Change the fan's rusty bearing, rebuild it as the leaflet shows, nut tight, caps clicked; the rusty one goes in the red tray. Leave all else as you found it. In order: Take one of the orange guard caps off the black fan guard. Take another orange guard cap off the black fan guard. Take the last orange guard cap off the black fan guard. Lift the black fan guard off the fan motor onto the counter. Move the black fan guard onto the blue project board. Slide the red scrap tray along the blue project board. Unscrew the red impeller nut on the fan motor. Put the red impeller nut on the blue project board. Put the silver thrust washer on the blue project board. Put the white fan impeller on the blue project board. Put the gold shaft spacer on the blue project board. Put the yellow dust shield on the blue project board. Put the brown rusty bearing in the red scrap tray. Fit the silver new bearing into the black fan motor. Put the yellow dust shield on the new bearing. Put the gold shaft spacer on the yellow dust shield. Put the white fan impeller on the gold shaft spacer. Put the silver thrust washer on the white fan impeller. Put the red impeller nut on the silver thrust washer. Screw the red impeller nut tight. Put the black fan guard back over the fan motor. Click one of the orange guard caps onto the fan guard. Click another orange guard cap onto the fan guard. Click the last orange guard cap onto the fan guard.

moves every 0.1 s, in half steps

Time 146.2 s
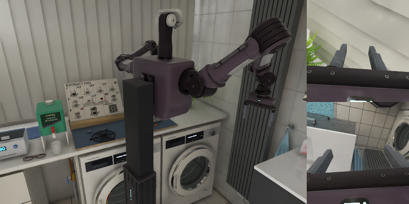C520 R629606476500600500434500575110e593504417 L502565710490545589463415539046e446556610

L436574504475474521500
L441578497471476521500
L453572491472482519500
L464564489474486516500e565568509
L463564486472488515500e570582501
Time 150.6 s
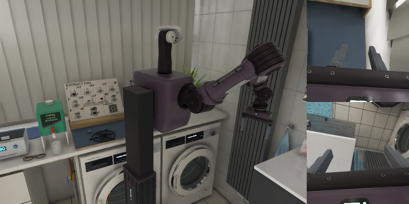C520 R629624476500600500434500575110e593522417 L450657688441581495465480592046e470596615

L520500497493518490540
L538504498482538480540
L547506504475552480540
L543506509472560485540
L529504504467562491540
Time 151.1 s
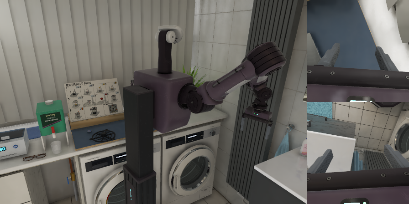C520 R629624476500600500434500575110e593522417 L459659690452588500501500600076e471596616

L513502495463562501534
L500498490461562507500
L490496486460560511500
L487492484457558511500
L490492483455558512500
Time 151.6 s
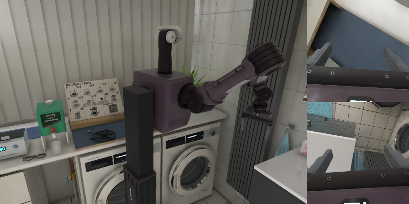C520 R629624476500600500434500575110e593522417 L459659688444583495556542571110e475593617

L493490485454556509500
L493488485454554506500
L494490488462542505500
L494492491473530503500
L495494494484516501500
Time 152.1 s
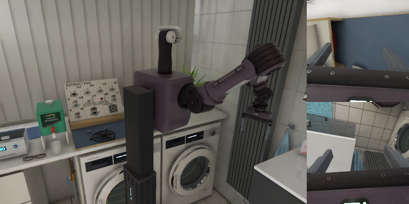C520 R629624476500600500434500575110e593522417 L457657686437577491574563525110e478591618

hold
L501498496
hold
L501496496
hold
L496502492506492499500
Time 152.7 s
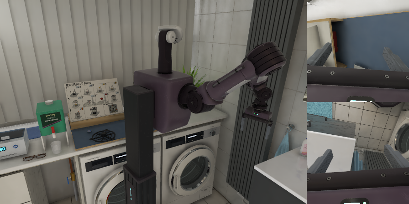C520 R629624476500600500434500575110e593522417 L457657685437577490574563524110e479591618

L491512489514480500500
L484518484522468501500
L484522481527458500500
L483526478530454499500
L483526478530452502500
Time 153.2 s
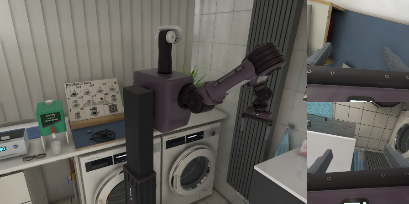C520 R629624476500600500434500575110e593522417 L454663682441580487560554559110e476593617

L481522479529452504500
L478518479528454505500
L473516479527454507500
L472514477527452510500
L469510478526452511500
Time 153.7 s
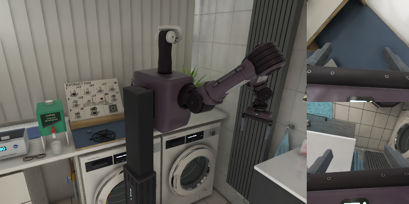C520 R629624476500600500434500575110e593522417 L447669677443580482522536591110e472595616

L469510478526454511500
L469508478528456513500e484512491
L466504478528456515500e484512491
L462500478526456519500
L459494475524458522500
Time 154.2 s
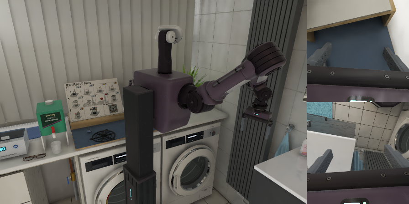C520 R629624476500600500434500575110e593522417 L438671672441577478477510597110e468597614

L458498473518466520500
L460510469508480516500
L468520470499490512500
L480522473495494507500
L488516479497496505500
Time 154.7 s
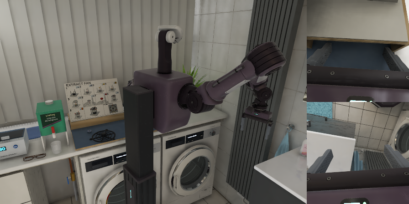C520 R629624476500600500434500575110e593522417 L428675665435570471458500591110e466599613

hold
hold
hold
L487498491497502508500e499510494
L474500484491502516500e499518492
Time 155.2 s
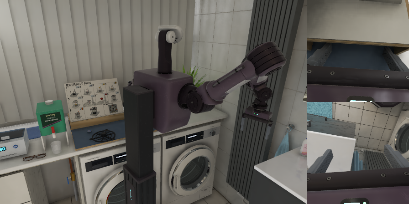C520 R629624476500600500434500575110e593522417 L427675664433567469458499591110e466600612

L470502481490500520500
L470500481490500520500
L473498483490500520500
L474498484492500519500
L476498485493502517500e511508498
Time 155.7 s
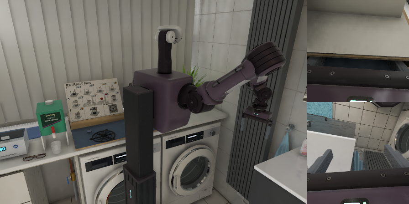C520 R629624476500600500434500575110e593522417 L419676660422550463458500591110e466604611

L478498487493502517500e512506501
L479498488494500515500e513508499
L482498487495500514500e511510498
L489496492496500509500
hold
